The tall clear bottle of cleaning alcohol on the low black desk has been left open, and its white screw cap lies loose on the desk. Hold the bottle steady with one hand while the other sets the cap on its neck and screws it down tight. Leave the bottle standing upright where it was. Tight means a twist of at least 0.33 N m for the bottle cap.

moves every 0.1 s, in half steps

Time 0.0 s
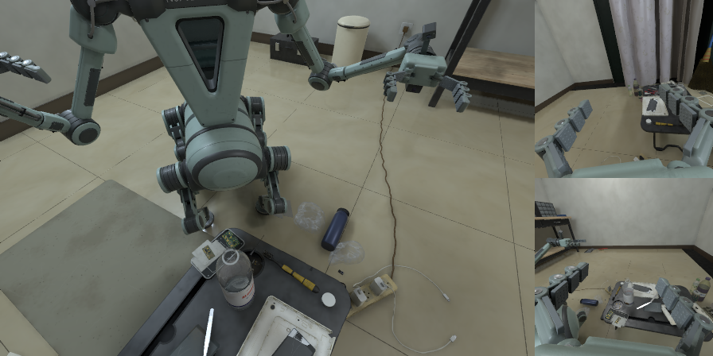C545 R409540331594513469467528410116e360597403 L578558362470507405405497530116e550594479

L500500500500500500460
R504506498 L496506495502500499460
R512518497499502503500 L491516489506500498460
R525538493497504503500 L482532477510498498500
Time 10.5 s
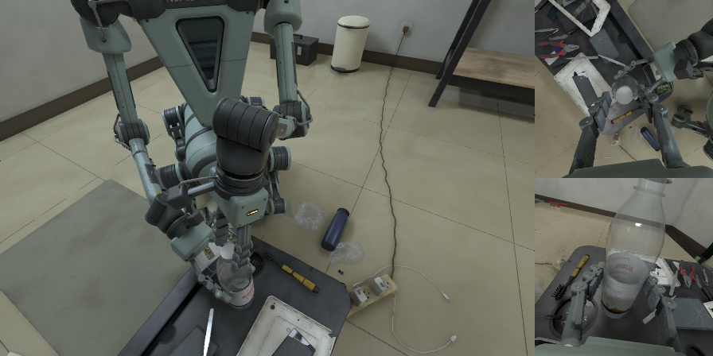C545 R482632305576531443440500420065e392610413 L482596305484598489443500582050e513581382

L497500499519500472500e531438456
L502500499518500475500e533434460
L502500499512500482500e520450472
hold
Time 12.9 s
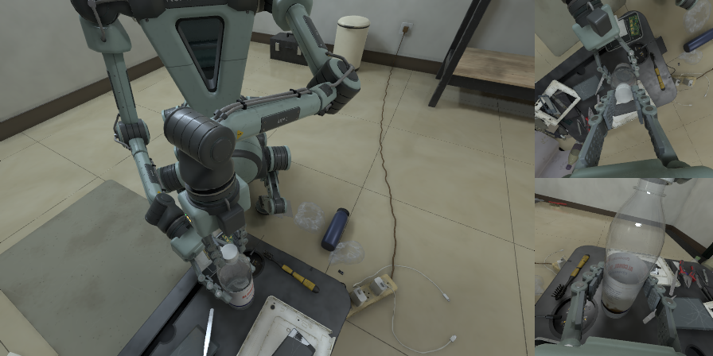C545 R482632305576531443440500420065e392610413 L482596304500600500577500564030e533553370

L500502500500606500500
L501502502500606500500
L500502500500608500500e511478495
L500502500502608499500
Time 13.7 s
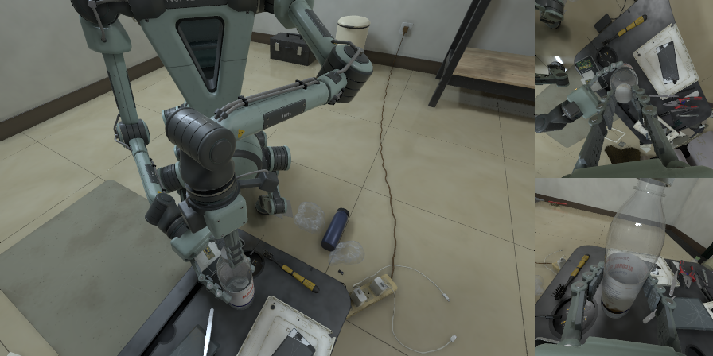C545 R482632305576531443440500420065e392610413 L482597304499600500552500414030e536547369

L502502499499608498500e506482498
L502502499499608498500
L502502499500606500500
L502502499500606500500
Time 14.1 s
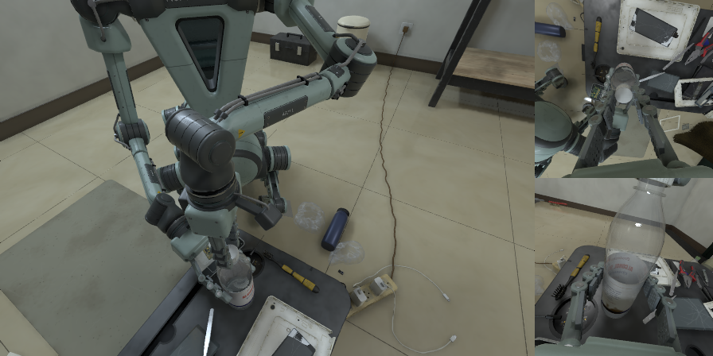C545 R482632305576531443440500420065e392610412 L482597304499600500473500404030e537544369

L502502499499600498500
L500502500499588498500
L500502500500572500500e504488498
L502502499500556500500
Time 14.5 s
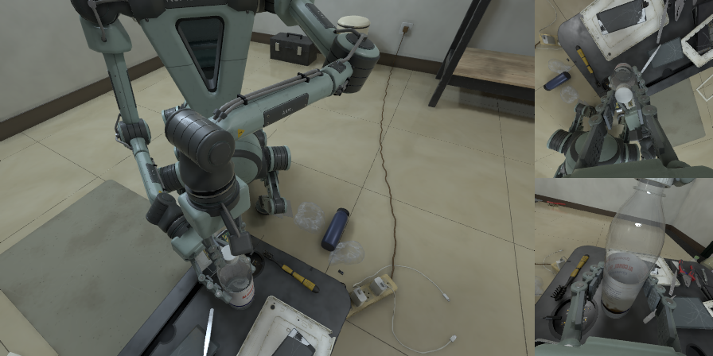C545 R482632304576531442439500420066e392610413 L482597304500600500423500436030e538541368

L502502499500538500500
L500502500500520500500
hold
hold
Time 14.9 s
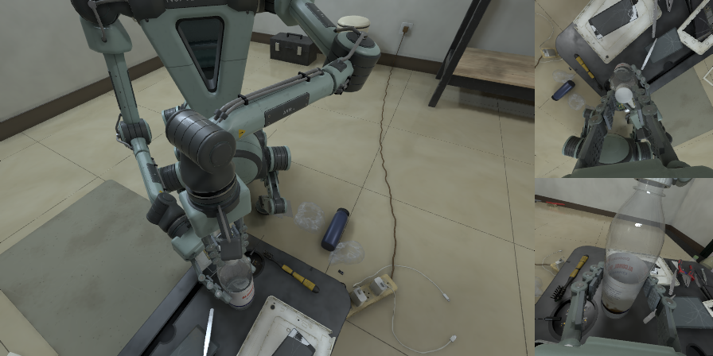C545 R482632304576531442439500421065e393610413 L482597304500600501417500445030e538541368

R499500503500496500539 L500502500499504498534
hold
hold
hold
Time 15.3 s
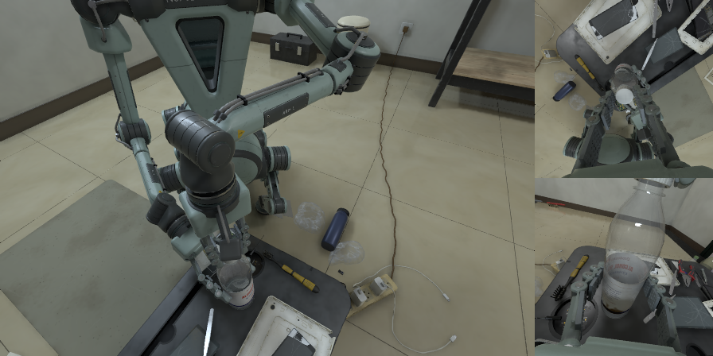C545 R482632305576530443440500420068e392610413 L482597304500600500416501446041e538541368

R500500500 L498500501
hold
hold
hold
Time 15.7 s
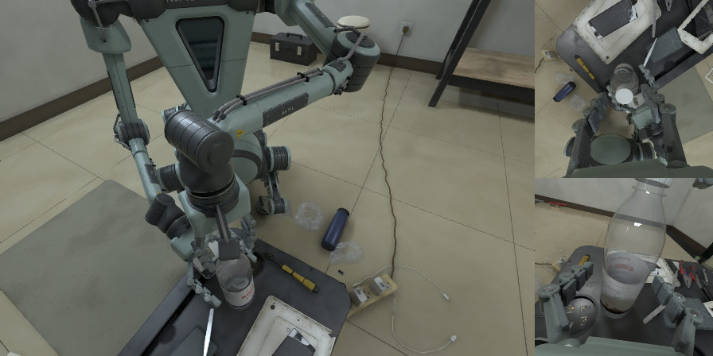C545 R482632305576531443440500420105e392610413 L482597304500600500416501446064e538541368

L500498500
R495498504 L500488500497500503500
R489496509 L500474500496500506500
R478492516 L506452504492500512500
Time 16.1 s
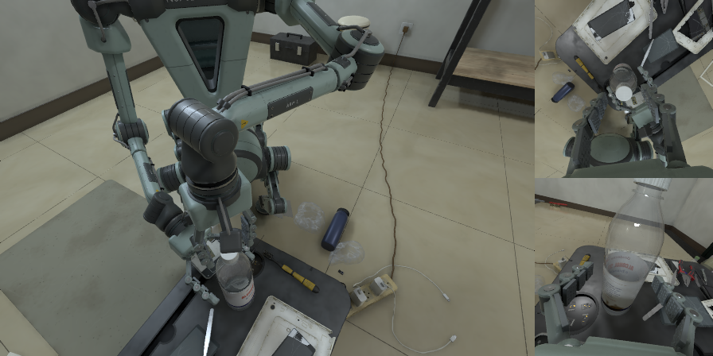C545 R480631306577531443440500420105e391610414 L482593305497600498416496446064e539540369

R468488522 L512440508488500518500
R459482531 L524446516483500522500
R450480537 L532462523483500527500
R447478540 L537470525482500529500
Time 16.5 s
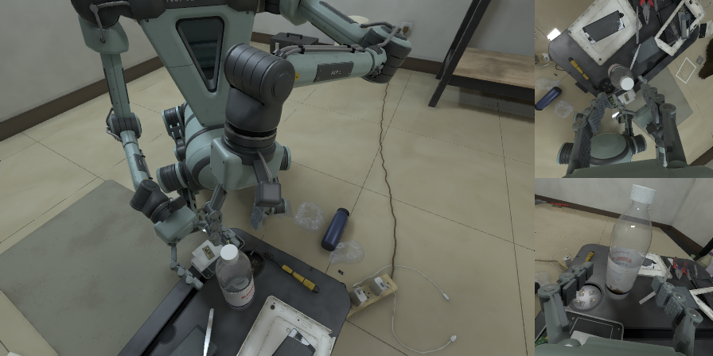C545 R470627313576531443440500420105e383609421 L488582309479597485418474448064e554541377

R449480537 L537472525481500528500
R457482532 L534474524482500525500
R465486526 L531476522486500523500
R475490517 L524482516490500517500e539506544
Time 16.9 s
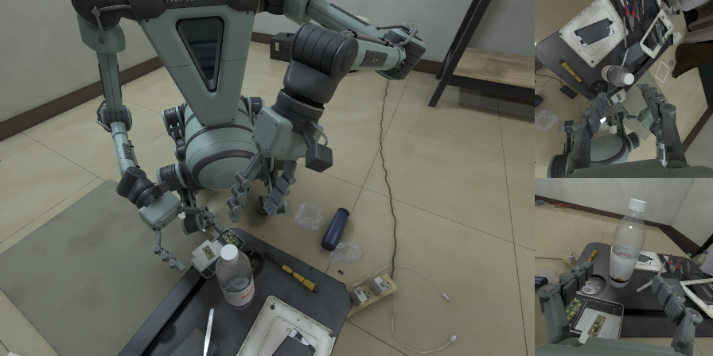C545 R462624319576531443440500420105e373606428 L494577313463589474424455452064e570546391

R484494509 L515488509494500511500
R493498505 L506496504
hold
hold
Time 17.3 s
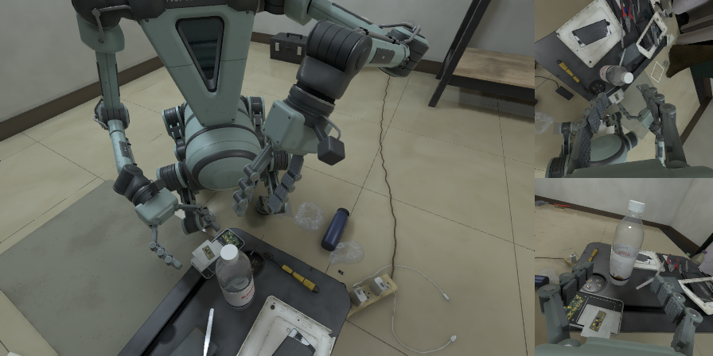C545 R460623321576531443440500420105e371604430 L497576314459587472427450453064e573546395

hold
L500500500
hold
hold
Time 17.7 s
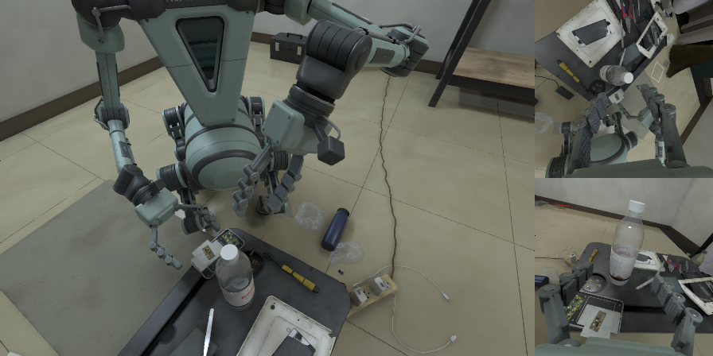C545 R460623321577531443440500420105e371604430 L496576314459587472427450453064e573546395

hold
hold
hold
hold
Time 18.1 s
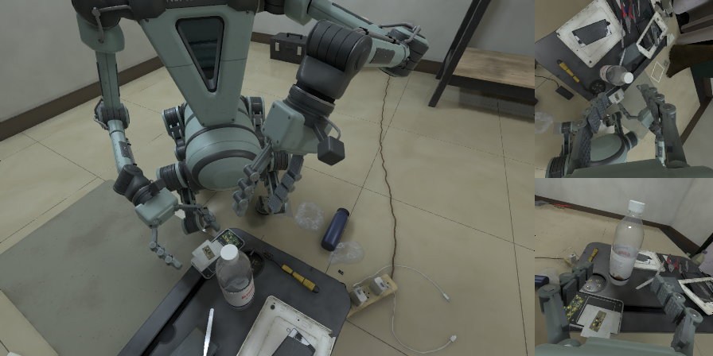C545 R460623321577531443440500420105e371604430 L497576314459587472427450453064e573546395

done
